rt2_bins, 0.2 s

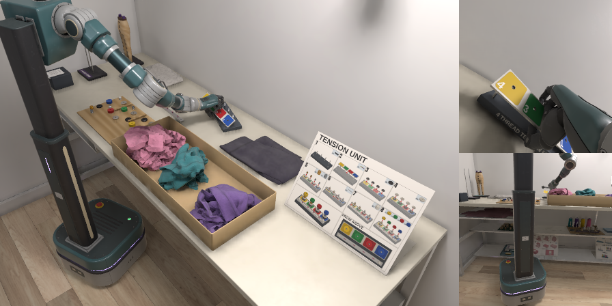R 505 -476 849, 51 -28 -82, 71 -41 58, 23, tips 17 21 107, 17 72 106, 6 45 63, -10 43 56, -22 42 51. Base. Camera -912 -1323 1827, 70 39 -60, 48 -87 0

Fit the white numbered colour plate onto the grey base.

0 128 128 132 128 128 128 219 128 130 127 128 126 128 128 128 128 128 128 128 128 128 128 128 128 128
